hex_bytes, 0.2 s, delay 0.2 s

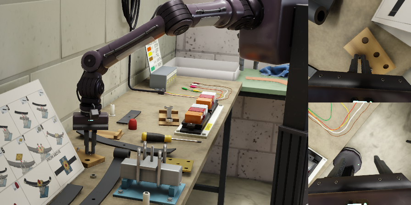R 475 441 2432, 1 100 0, 85 0 53, 79. L -180 577 1564, 0 100 0, -99 0 -16, 9. Base. Camera 609, 1 25 97, 100 -5 0

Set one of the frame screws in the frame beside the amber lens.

8008008008008008004918078057CD8077FF802F32800800800
